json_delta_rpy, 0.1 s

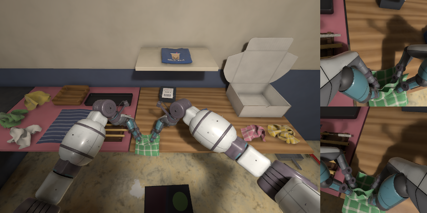R 632 42 827, -54 53 -65, 78 4 -62, 0, tips 21 46 154, 31 63 155, 6 60 154. L 636 120 828, -53 -54 -66, -79 2 61, 0, tips 21 -46 154, 30 -62 155, 6 -59 154. Base. Head 0 43. Camera 165 0 1504, 73 0 -68, 0 -100 0

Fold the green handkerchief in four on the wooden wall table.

{"right": {"position": {"x": 1.1, "y": 0.0, "z": -0.9}, "rotation": {"roll": -0.1, "pitch": 0.6, "yaw": 0.3}}, "left": {"position": {"x": 1.4, "y": 0.0, "z": -0.9}, "rotation": {"roll": 0.0, "pitch": 0.9, "yaw": -0.1}}}
